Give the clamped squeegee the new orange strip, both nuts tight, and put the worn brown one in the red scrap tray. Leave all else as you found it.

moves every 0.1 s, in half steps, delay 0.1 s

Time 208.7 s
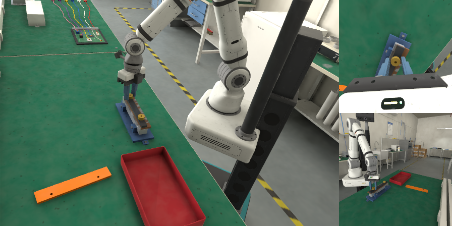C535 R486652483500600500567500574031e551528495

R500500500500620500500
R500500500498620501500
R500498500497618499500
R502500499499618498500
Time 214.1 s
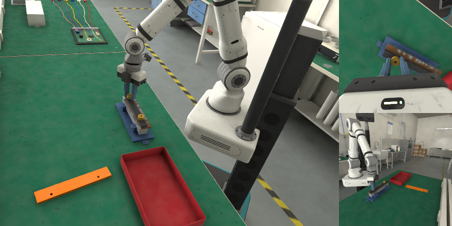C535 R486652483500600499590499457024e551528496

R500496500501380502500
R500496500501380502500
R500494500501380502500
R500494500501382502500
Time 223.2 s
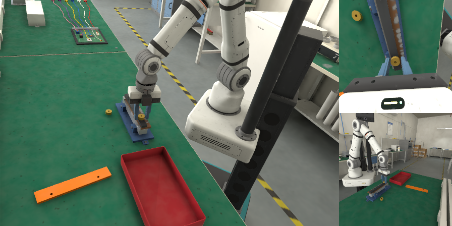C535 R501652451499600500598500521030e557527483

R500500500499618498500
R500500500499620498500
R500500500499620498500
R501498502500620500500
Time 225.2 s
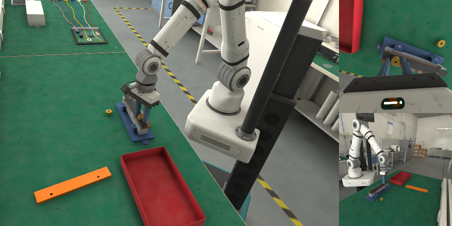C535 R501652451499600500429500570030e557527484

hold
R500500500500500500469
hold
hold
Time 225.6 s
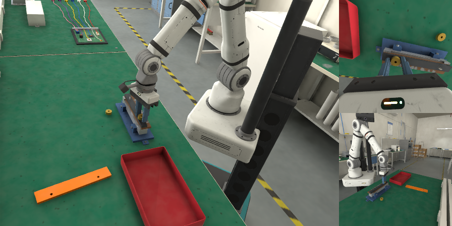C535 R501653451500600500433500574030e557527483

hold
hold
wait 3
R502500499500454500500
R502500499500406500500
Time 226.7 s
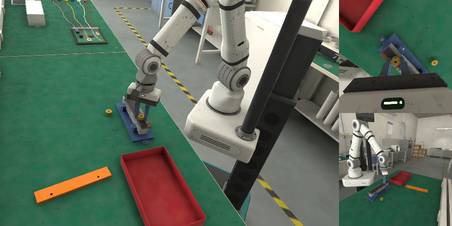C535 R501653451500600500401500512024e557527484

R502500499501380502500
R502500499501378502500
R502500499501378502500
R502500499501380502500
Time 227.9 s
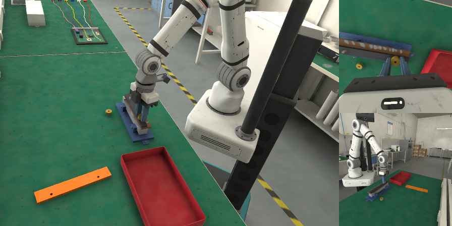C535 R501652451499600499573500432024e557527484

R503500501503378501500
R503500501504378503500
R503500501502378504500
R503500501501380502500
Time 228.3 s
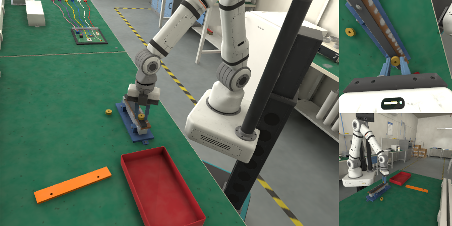C535 R501652451500600500600500509024e557527484

R503500501501380502500
R501498502501380502500
R501498502501378502500
R501498502501378502500
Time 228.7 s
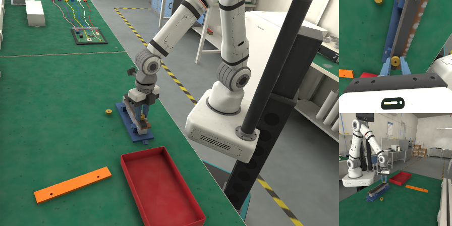C535 R501652451500600500561500580024e557527484

R501498502501380502500
R500500500501388502510
R500500500501428502506
R502500499501470502500
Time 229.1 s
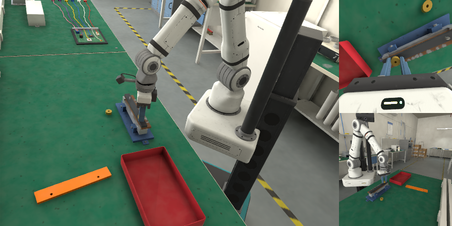C535 R501652451500600500482500598024e557527484

hold
hold
hold
R500498500499546498500
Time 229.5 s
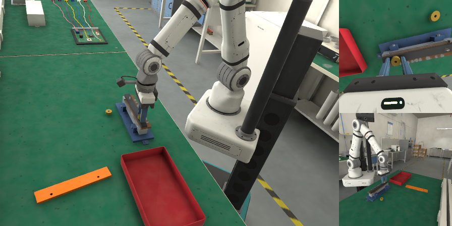C535 R501652451499600500469500595030e557527484

R500498500499594498500
R498500501499618498500
R498500501500618500500
R500500500500620500500
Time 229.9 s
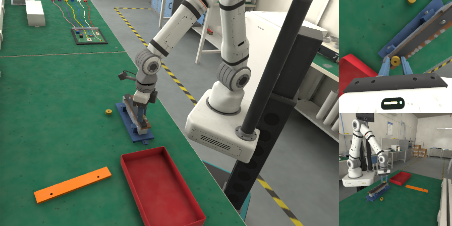C535 R501652451500600500530500595030e557527484

R500500500498620501500
R500500500498620501500
R500500500499618498500
R500500500499618498500
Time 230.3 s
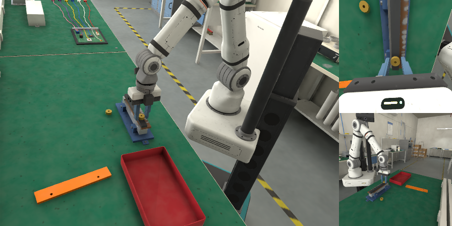C535 R501652451499600500591501541030e557527484

R500500500499620498500
R500498500498620501500
R500498500498620501500
R500500500499618498500
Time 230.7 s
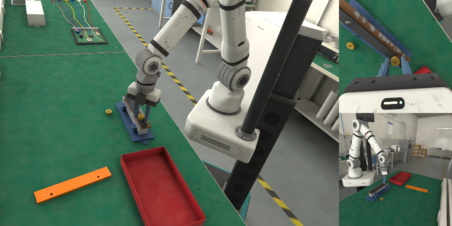C535 R501652451499600500592501460030e557527484

R500500500499618498500
R500500500499618498500
R500500500497620499500
R500500500497620499500
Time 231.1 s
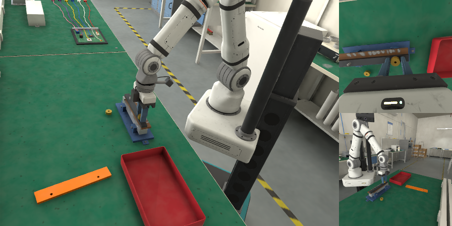C535 R501652451500600500532500405030e557527484

R500500500499620498500
R500500500500618500500
R500500500500618500500
R500500500497620499500
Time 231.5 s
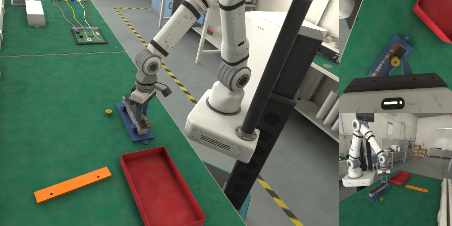C535 R501652451499600500451500413030e557527483

R500498500497620499500
R500500500499620498500
R500500500500618500500
R500500500500618500500
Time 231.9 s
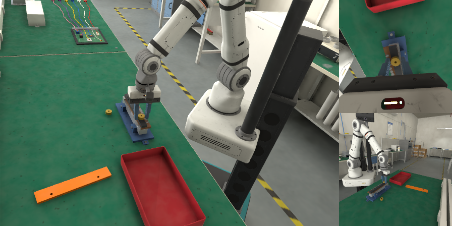C535 R501652451500600500402500478030e557527484

R500498500498618501500
R500498500497620499500
R500500500497612499500
R500500500500574500500
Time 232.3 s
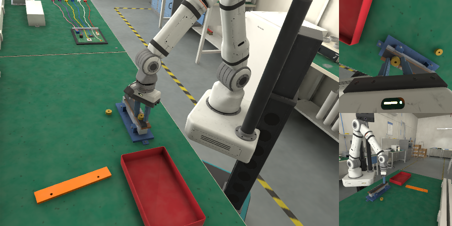C535 R501652451500600500418500557030e557527484

hold
hold
R500500500500500500469
hold
hold
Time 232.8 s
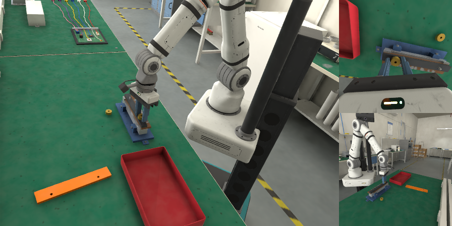C535 R501652451499600500433500574030e557527484

hold
hold
hold
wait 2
R500500500500454500500
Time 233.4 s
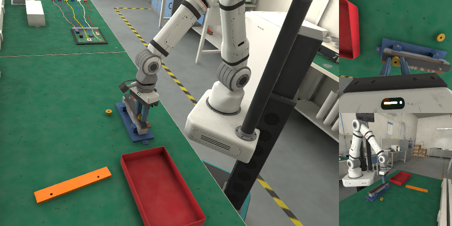C535 R501652451499600500433499574024e557527484

R500500500500406500500
R500500500500382500500
R500500500503382501500
R500500500503382501500
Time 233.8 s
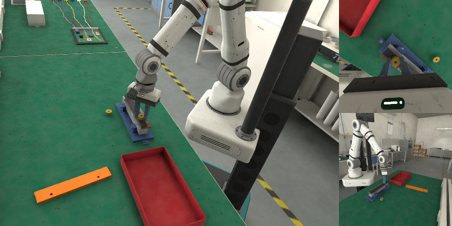C535 R501652451500600499402500521024e557527484

R500500500501380502500
R500500500501380502500
R500500500501380502500
R500500500501380502500
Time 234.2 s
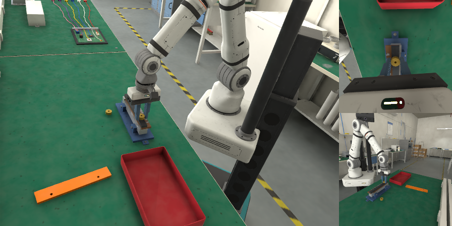C535 R501652451500600500419500442024e557527484

R500500500501380502500
R500500500501382502500
R500500500501382502500
R500500500501380502500
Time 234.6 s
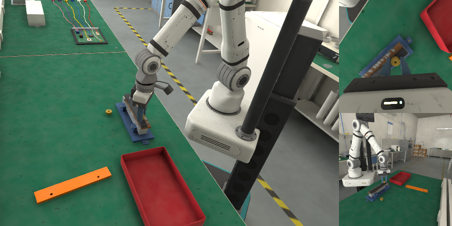C535 R501652451500600500488500401024e557527484

R500500500501380502500
R499500498501380502500
R499500498501380502500
R499500498501380502500
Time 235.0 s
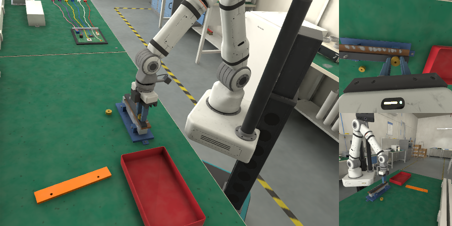C535 R501652451500600499566500425024e557527484

R499500498501382502500
R499500498502382504500
R499500498502380504500
R499500498502380504500
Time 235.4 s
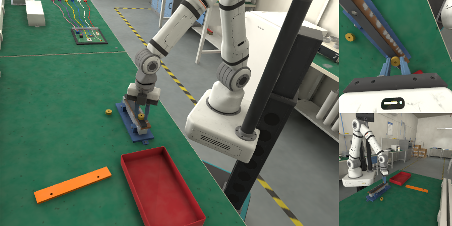C535 R501652451500600500600500498024e557527484

R499500498501380502500
R499500498501380502500
R500500500501380502500
R500500500501382502500
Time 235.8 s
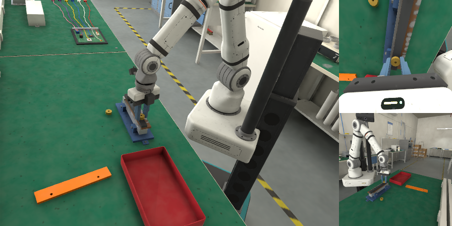C535 R501652451500600500568500573024e557527484

R500500500501382502500
R500500500501380502500
R500500500501388502510
R500500500500426500506
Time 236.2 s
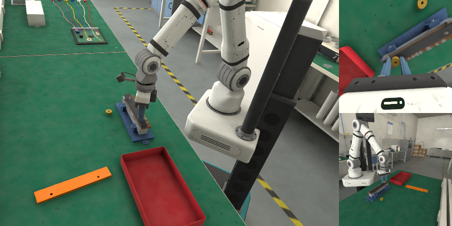C535 R501652451500600500491500600024e557527484

R500500500500470500500
hold
hold
hold
R500500500500546500500
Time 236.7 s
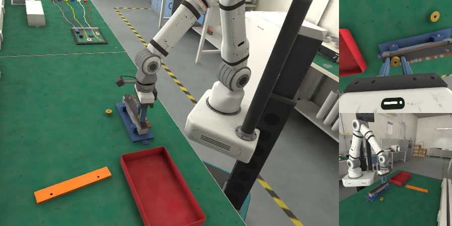C535 R501652451500600500469500595030e557527484

R500500500498592501500
R500498500498618501500
R500498500499620498500
R500500500499620498500
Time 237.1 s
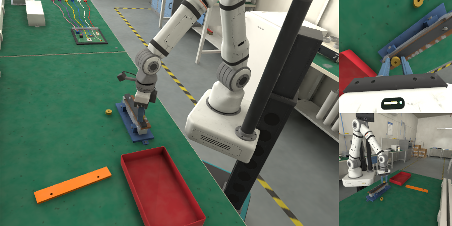C535 R501652451499600500520500598030e557527484

R500502500499620498500
R500500500500618500500
R500498500500618500500
R500500500497620499500
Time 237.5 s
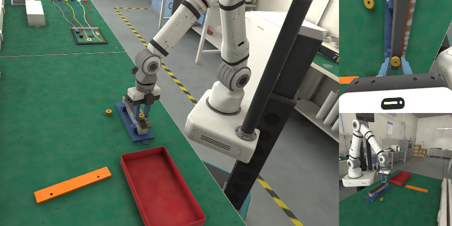C535 R501652451500600500586500551030e557527484

R500500500497620499500
R500500500499620498500
R500500500499618498500
R500500500500618500500
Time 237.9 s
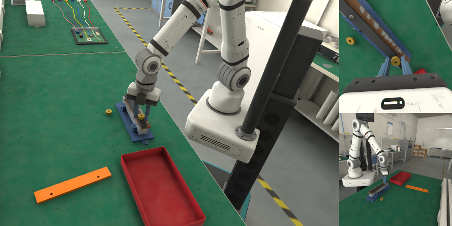C535 R501652451500600500595500470030e557527484

R500498500500620500500
R502498499499620498500
R500500500497618499500
R500500500497618499500
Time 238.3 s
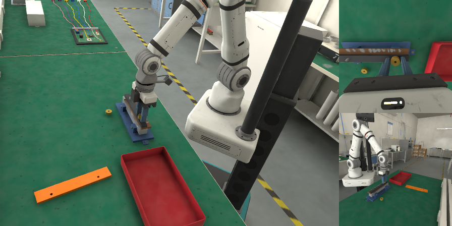C535 R501652451500600500542500409030e557527483

R500500500498620501500
R500500500500620500500
R500500500499620498500
R500500500499618498500
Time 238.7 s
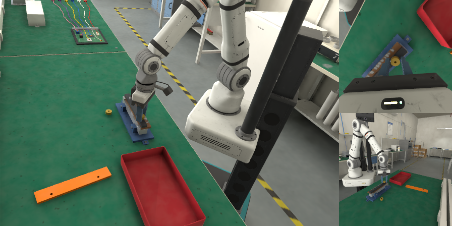C535 R501652451499600500461500408030e557527484

R500498500497618499500
R500498500498620501500
R500500500498620501500
R500500500499618498500
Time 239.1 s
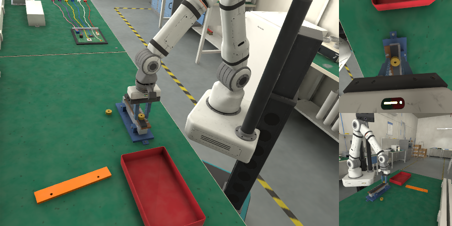C535 R501652451499600500405499468030e557527484

R500500500499618498500
R500500500499620498500
R500500500498612501500
R500500500500574500500
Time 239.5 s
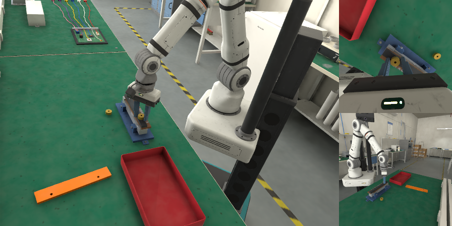C535 R501652451500600500412500548030e557527484

R501500502500530500500
R500500500
R500498500500500500469
hold
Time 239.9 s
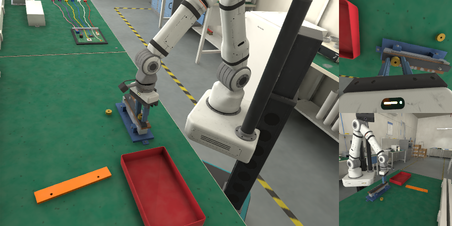C535 R501652451500600500433500574030e557527484

hold
R500500500
hold
hold
R500500500500452500500
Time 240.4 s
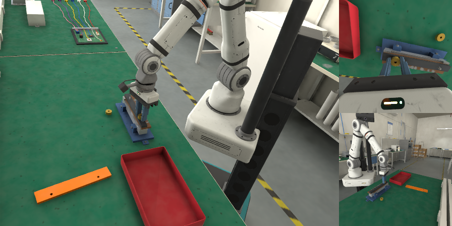C535 R501652451500600500433500574024e557527484

R500500500501406502500
R500500500501382502500
R500500500501382502500
R500500500501382502500
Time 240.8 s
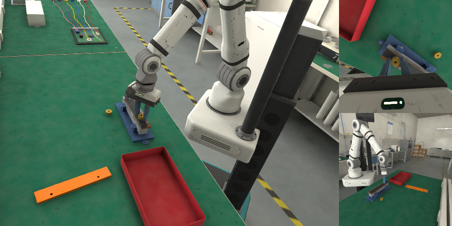C535 R501652451500600500405500531024e557527484

R500500500501380502500
R500500500501380502500
R500500500502380504500
R498500501502380504500
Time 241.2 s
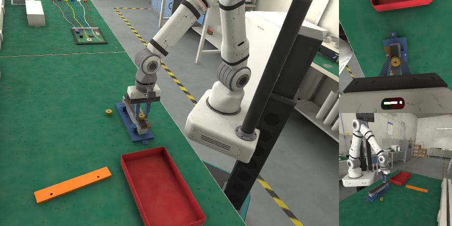C535 R501652451501600500413500451024e557527484

R498500501501380502500
R498500501501382502500
R498500501501382502500
R498500501501380502500
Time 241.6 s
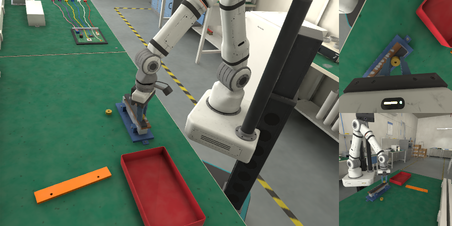C535 R501652451500600500478500402024e557527484

R499500498501380502500
R499500498501382502500
R499500498501382502500
R499500498501380502500
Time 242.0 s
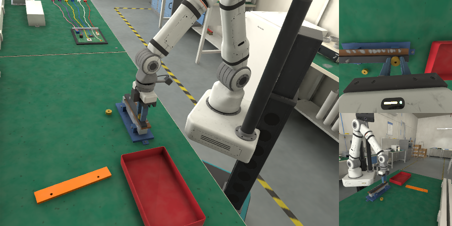C535 R501652451500600500558500418024e557527484

R499500498501380502500
R499500498502380504500
R499500498502380504500
R499500498501380502500
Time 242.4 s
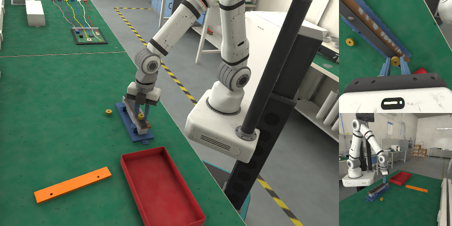C535 R501652451500600500599500488024e557527484

R499500498501382502500
R499500498501382502500
R499500498501380502500
R499500498499380503500
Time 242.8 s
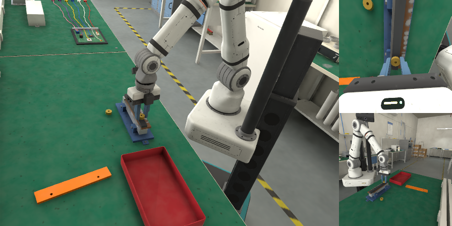C535 R501652451500600500575500566024e557527484

R500500500499380503500
R500500500501382502500
R500500500501388502510
R500500500500428500506
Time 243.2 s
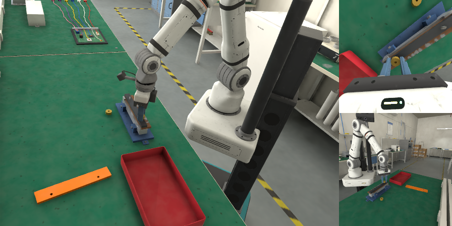C535 R501652451500600500502500600024e557527484

R500500500500470500500
hold
hold
hold
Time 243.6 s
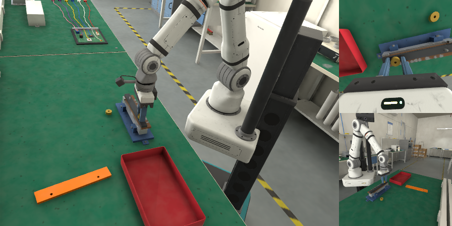C535 R501652451500600500469500595030e557527484

R500500500498546501500
R500500500498592501500
R500500500500618500500
R500500500499620498500
